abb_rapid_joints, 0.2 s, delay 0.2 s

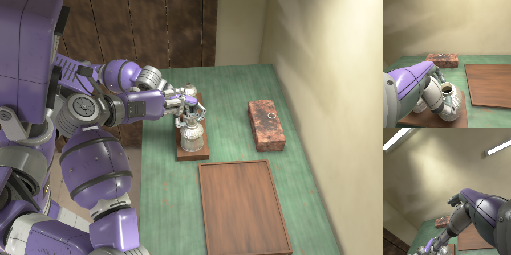R joints 120 27 -50 136 -117 86 -48, 359 90 491, 8 87 -49, 100 -7 4, 96, tips 15 -12 123, 21 106 124, 4 106 125, -13 107 122. L joints -5 56 26 131 47 -61 64, 420 339 127, 24 -41 -88, -86 -50 0, 24, tips 17 -20 107, 17 -73 108, 6 -44 67, -10 -41 60. Torso joints 446. Base. Camera 495 -559 1060, -6 69 -72, 100 8 -1
T_ROB_R: MoveAbsJ [119.9,26.8,-49.9,136.5,-117.2,85.9,-48.0], vmax, fine, tool0;
T_ROB_R: g_MoveTo 96.0;
T_ROB_R: Set_thumb [14.9,-12.1,123.1];
T_ROB_R: Set_index [21.1,105.6,124.2];
T_ROB_R: Set_middle [4.0,106.3,125.3];
T_ROB_R: Set_ring [-12.5,106.7,121.6];
T_ROB_L: MoveAbsJ [-5.0,56.4,26.3,131.2,46.9,-60.6,64.3], vmax, fine, tool0;
T_ROB_L: g_MoveTo 24.0;
T_ROB_L: Set_thumb [16.7,-19.7,106.8];
T_ROB_L: Set_index [16.7,-73.1,108.1];
T_ROB_L: Set_middle [6.2,-44.3,67.0];
T_ROB_L: Set_ring [-10.4,-41.4,59.8];
Set_torso [446.3];
Set_base [0.0,0.0,0.0];

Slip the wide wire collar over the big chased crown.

T_ROB_L: MoveAbsJ [-4.4,56.1,25.9,132.1,45.1,-62.1,66.7], vmax, fine, tool0;
T_ROB_L: g_MoveTo 24.6;
T_ROB_L: Set_thumb [16.6,-18.7,106.9];
T_ROB_L: Set_index [16.6,-74.1,108.1];
T_ROB_L: Set_middle [6.3,-44.3,66.2];
T_ROB_L: Set_ring [-9.7,-41.7,59.1];
